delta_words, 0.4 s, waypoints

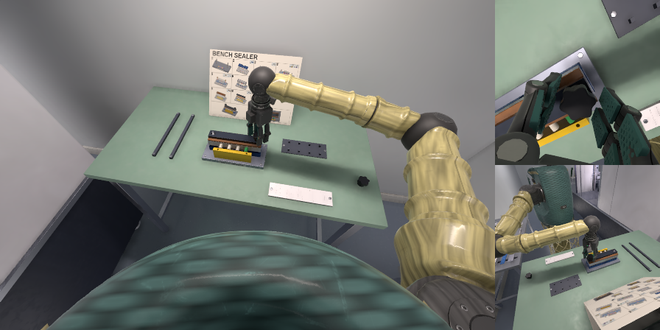R 42 578 569, -1 100 1, 53 1 -85, 53. Base. Head -3 54. Camera 697, 0 81 59, 100 0 0

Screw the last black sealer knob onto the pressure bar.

R right 13 up 41 near 4 ccw 2 B500500500
